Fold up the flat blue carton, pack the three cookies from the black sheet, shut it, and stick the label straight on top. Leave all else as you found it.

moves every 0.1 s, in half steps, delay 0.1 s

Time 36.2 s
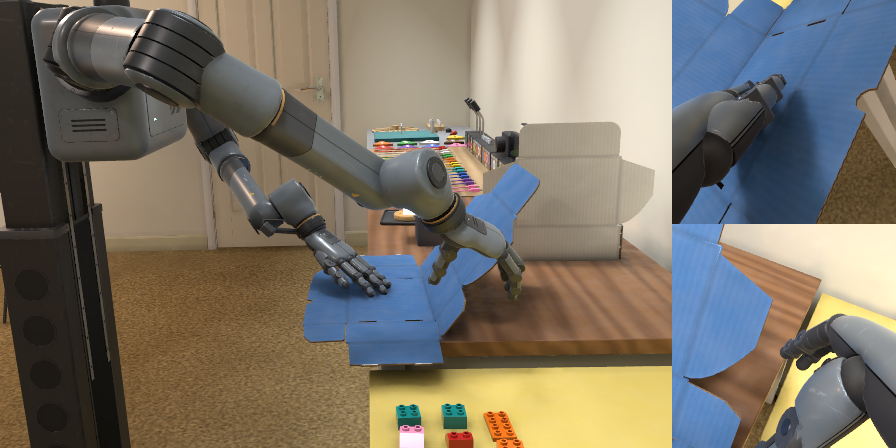C514 R546590501493592538600508498094t517492623i529603625m506603624r482602621e454500451 L496620579507600495419509559028t558397574i533358597m506347601r478355597e425551668

R480540496492500511500t499505500i499495500m500494500r500496500
R486544499494500509500i500496500m500494501r500496500
R493544505497500505500t500505501i500498500m500498500r501493500 Lm500529522
R498546508497500504500t500516501i499492501m500495500r500495500
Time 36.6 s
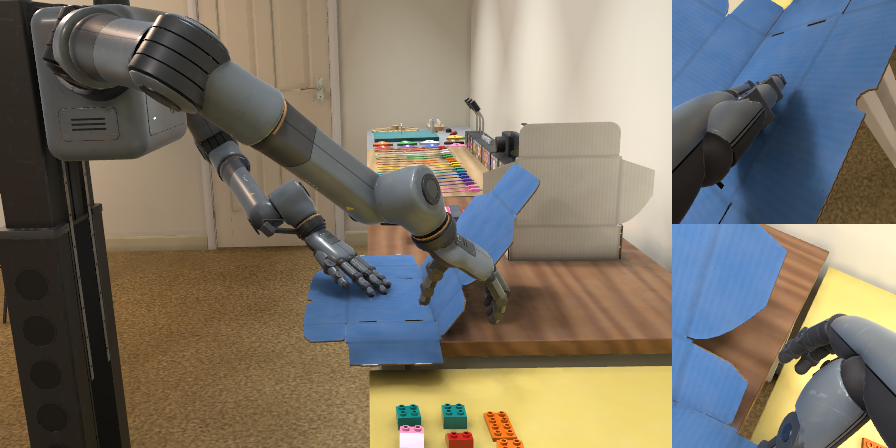C514 R542598501488593533599514497083t517497623i528597625m506597625r483597621e455503453 L496620579507600495419509559028t558397574i533358597m506347601r478355597e425551668

R502548511t500505500i500496500
R505540513i500497499m500495500r500496500
R504530519t500500499i500498499m500495500
R503516527i500496500m500495500r500496500
